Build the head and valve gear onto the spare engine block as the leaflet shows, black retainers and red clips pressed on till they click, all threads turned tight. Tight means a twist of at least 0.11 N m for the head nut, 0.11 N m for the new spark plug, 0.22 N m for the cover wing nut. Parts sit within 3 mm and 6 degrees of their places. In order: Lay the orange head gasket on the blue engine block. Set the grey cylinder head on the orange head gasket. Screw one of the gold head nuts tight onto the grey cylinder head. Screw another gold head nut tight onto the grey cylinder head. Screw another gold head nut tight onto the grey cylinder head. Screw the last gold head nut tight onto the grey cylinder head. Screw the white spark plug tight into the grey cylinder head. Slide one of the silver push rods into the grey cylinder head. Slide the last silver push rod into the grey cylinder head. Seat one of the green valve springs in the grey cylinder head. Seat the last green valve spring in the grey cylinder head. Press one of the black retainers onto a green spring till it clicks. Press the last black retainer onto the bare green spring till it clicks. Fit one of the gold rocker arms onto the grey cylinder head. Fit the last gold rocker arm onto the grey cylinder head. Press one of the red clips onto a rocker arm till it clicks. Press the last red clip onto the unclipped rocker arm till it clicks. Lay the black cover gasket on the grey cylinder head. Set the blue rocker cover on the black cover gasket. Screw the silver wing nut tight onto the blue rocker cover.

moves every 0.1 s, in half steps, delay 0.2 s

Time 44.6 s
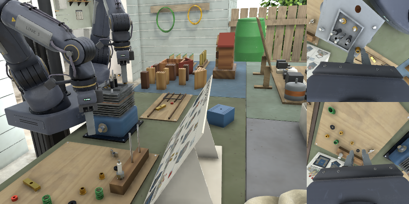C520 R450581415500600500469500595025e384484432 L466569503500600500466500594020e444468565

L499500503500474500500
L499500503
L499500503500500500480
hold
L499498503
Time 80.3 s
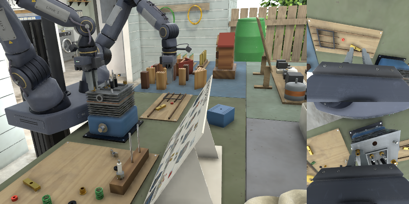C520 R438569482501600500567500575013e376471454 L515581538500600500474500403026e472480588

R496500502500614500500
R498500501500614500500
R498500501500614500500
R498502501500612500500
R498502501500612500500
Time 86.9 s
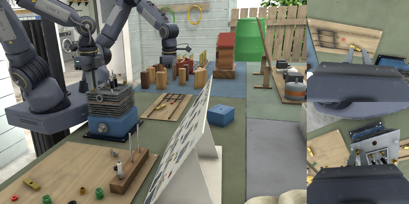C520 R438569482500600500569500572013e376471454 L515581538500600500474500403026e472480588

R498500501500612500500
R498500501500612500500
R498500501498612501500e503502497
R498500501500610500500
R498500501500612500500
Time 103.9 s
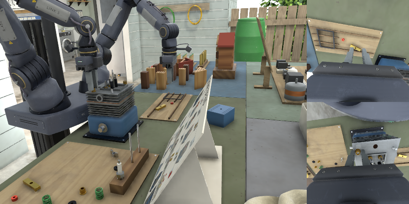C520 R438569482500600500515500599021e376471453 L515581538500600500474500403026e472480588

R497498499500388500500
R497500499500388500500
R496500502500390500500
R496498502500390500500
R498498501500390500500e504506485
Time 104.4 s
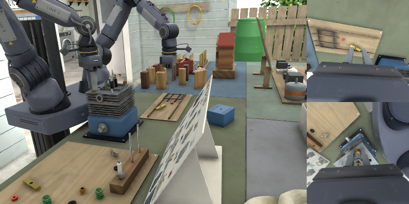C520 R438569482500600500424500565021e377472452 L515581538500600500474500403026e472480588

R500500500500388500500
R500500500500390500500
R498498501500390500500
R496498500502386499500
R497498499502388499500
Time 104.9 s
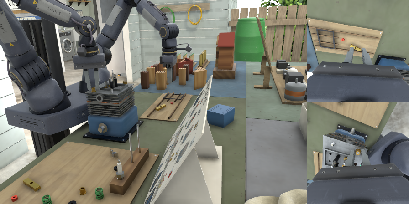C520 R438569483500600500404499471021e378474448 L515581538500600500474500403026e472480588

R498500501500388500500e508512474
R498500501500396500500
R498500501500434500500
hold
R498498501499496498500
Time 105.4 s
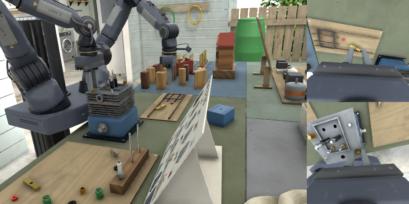C520 R438569482499600500462500408021e379476444 L515581538500600500474500403026e472480588

R498498501499500498480
hold
hold
R497500499
hold
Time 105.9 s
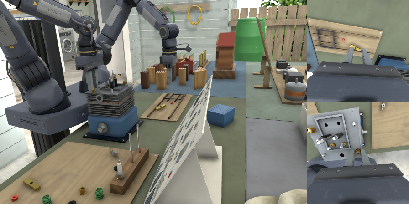C520 R438569482500600500463500407013e379476444 L515581538500600500474500403026e472480588

hold
R498500501500508500500
R498500501500546500500
R498500501500586500500
R498500501500608500500
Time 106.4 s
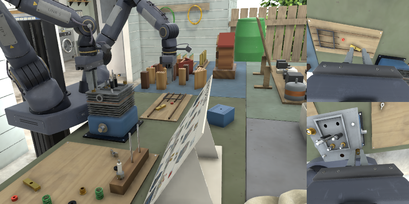C520 R438569482500600500451500413012e378475445 L515581538500600500474500403026e472480588

R498500501500612500500
R498500501500612500500
R498500501500614500500
R498500501500614500500
R498500501500612500500
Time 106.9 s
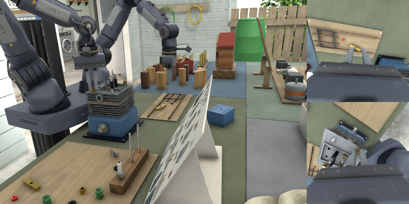C520 R438569483500600500400500494012e377473450 L515581538500600500474500403026e472480588

R498500501500616500500
R498500501500614500500
R498500501500612500500
R497500499500612500500
R498500501500616500500
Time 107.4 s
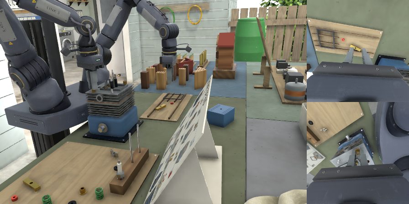C520 R438569482500600500442500581012e376472452 L515581538500600500474500403026e472480588

R498500501500612500500
R498500501500614500500
R498500501500612500500
R498500501500612500500
R498500501500612500500
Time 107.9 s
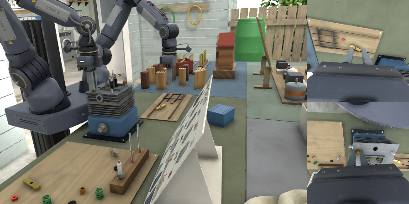C520 R438569482500600500540500592012e376471454 L515581538500600500474500403026e472480588

R498500501500614500500
R498500501500616500500
R498500501500616500500
R498500501500614500500
R498500501500614500500
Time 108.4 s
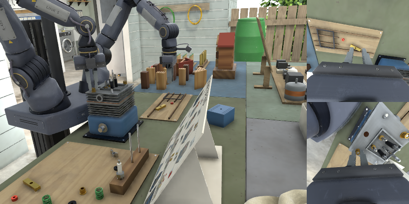C520 R438569482500600500599500514012e376471456 L515581538500600500474500403026e472480588

R498500501500606500500
R498500501500570500500
hold
hold
hold
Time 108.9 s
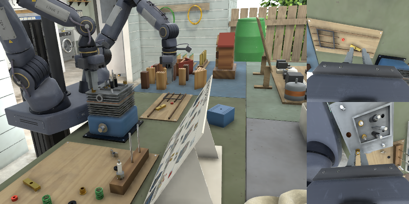C520 R438569483500600500584500446013e376470456 L515581538500600500474500403026e472480588

hold
hold
R497500499
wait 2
R497500499500506500500
R497500499500508500510
R497500499498506501507
hold
R497500499500502500500
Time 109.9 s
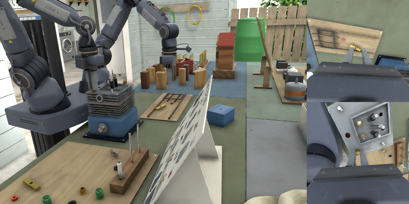C520 R438569482500600500582500443013e376470456 L515581538500600500474500403026e472480588

hold
hold
R498500501500494500500
R498500501500462500500e503502492
R498498501499426498500
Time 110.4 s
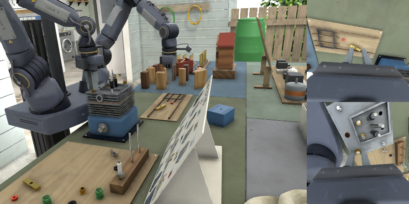C520 R438569482500600500583500444020e376470456 L515581538500600500474500403026e472480588

R497498499499406498500
R496498502500402500500
R498498501500404500500
R498498501500408500500
R498498501500442500500
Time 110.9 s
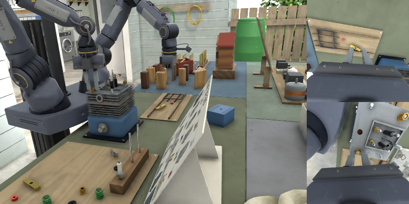C520 R438569482500600500598500518020e375471455 L515581538500600500474500403026e472480588

hold
hold
R498500501500500500480
hold
hold
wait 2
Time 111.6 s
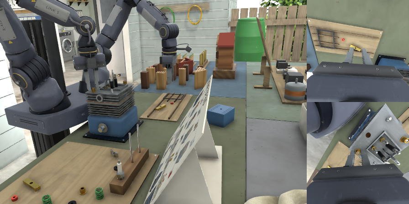C520 R438569482500600500590500543020e376471455 L515581538500600500474500403026e472480588

hold
R496500500500508500500
R497500499500546500500
R497500499500578500500
R497500499500562500500
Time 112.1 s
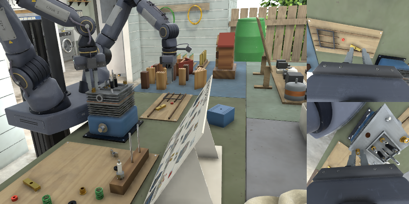C520 R438569482500600500593500538014e376471455 L515581538500600500474500403026e472480588

R496498500500526500500
R496498500500506500500
hold
R496498500500504500500
R496498500500516500500
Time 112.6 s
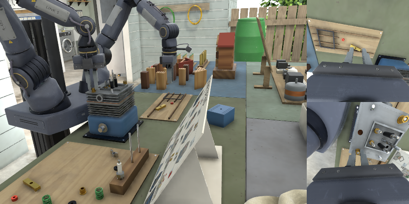C520 R438569482500600500600500504014e375471456 L516581538500600500474500403026e472480588

R497498499500526500500
R497498499498520501500
hold
R496498500500502500500
hold
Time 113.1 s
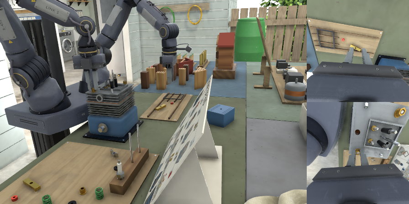C520 R438569482500600500599500490014e376470456 L515581538500600500474500403026e472480588

hold
R496498500500522500500
R496498500500548500500
R496500502500560500500
R497500499500556500500
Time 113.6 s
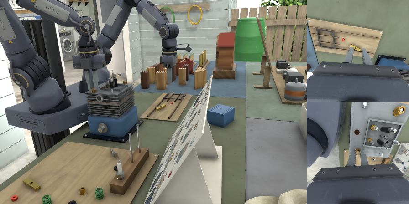C520 R438569482500600500598500479013e375470456 L516581538500600500474500403026e472480588

R497500499500536500500
hold
R498500501498504501500
hold
R498500501500502500500
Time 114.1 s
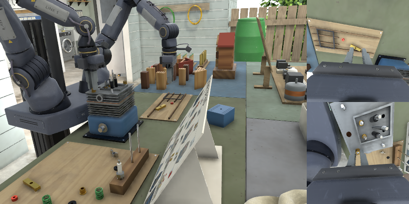C520 R438569482500600500586500450013e375470456 L515581538500600500474500403026e472480588

R498500501502504499500
R498500501500516500500
R498500501500528500500
R497500499500524500500
hold
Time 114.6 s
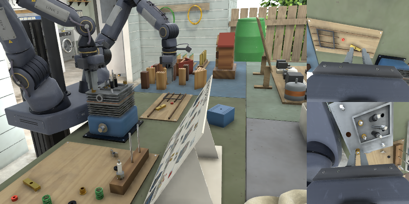C520 R438569482500600500582500443013e376470456 L515581538500600500474500403026e472480588

hold
R497500499500516500500
R497500499500530500500
R498500501500524500500
hold
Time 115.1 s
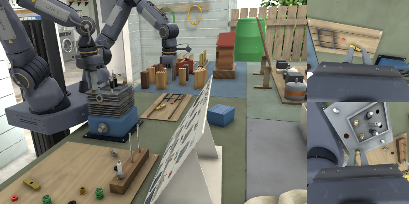C520 R438569482500600500573500432014e375470456 L515581538500600500474500403026e472480588

hold
R498500501500500500510
R498500501500500500506
hold
hold
hold
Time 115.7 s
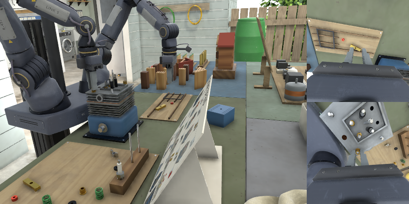C520 R438569482500600500568500427014e376470456 L515581538500600500474500403026e472480588

R498498501
R498498501499494498500
R498498501499462498500
R498500501500426500500
R497498499500406500500
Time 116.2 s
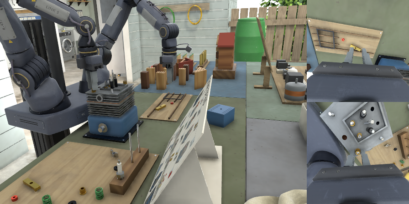C520 R438569482500600500575500434020e375470456 L515581538500600500474500403026e472480588

R497498499500402500500
R498498501500404500500
R498500501500408500500e506504489
R498500501500442500500
hold
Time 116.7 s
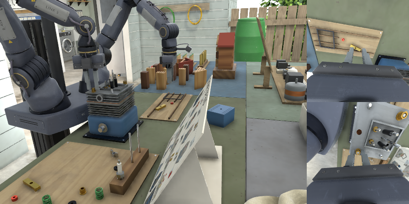C520 R438569482500600500599500514020e375471455 L515581538500600500474500403026e472480588

hold
R498498501500500500480
hold
hold
hold
hold
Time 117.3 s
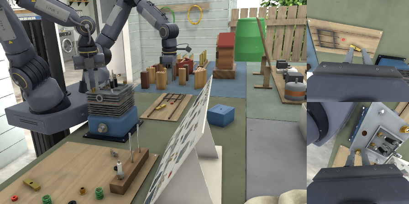C520 R438569482500600500597500523019e376471455 L515581538500600500474500403026e472480588

hold
R496500500500504500500
R496500500500516500500
R496500500500528500500
R497500499500522500500
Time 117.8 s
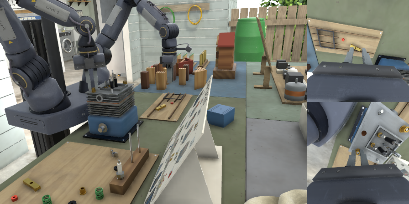C520 R438569482500600500598500519014e375471455 L515581538500600500474500403026e472480588

hold
hold
R497500499500518500500
R497500499500530500500
R496500500500524500500
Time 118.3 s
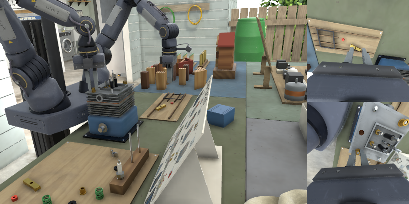C520 R438569482500600500600500505014e375471455 L515581538500600500474500403026e472480588

hold
hold
R496500502500524500500
R496500502500548500500
R497500499500560500500
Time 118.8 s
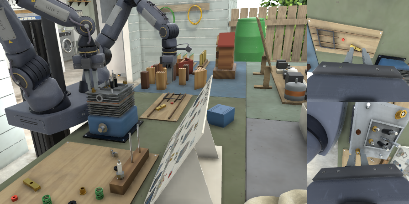C520 R438569482501600500599500489014e375471455 L515581538500600500474500403026e472480588

R497500499501556502500
R496500500500536500500
R498500501500514500500
hold
hold
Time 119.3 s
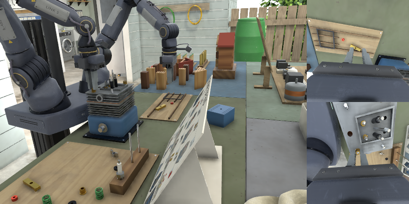C520 R438569482500600500589500454013e375470456 L515581538500600500474500403026e472480588

R497500499500500500510
hold
hold
hold
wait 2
R498496501
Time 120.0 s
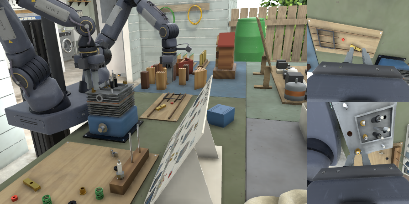C520 R438569482500600500588500453023e375470456 L515581538500600500474500403026e472480588

R499480494500496500500
R500468480500488500500
R502480448500478500500
R505502421500470500500
R505518405500464500500
R504526403499462498500
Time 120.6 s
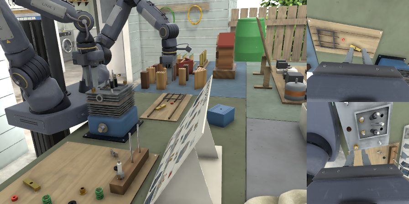C520 R438565475500600500593500463023e371470456 L515581539500600500474500403026e472480588

R505532405497462499500
R505534407498462501500
R505536407500462500500
R505538407499462498500
R505538412497462499500
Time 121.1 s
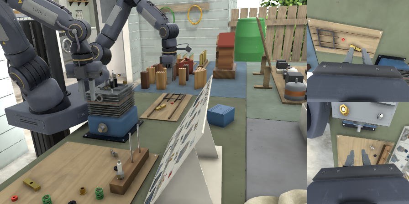C520 R440573450500600500600500496023e375472452 L515581538500600500474500403026e472480588

R505538412498462501500
R505540410500462500500
R505542410499462498503
R505544412499462498500
R504544414498462501500
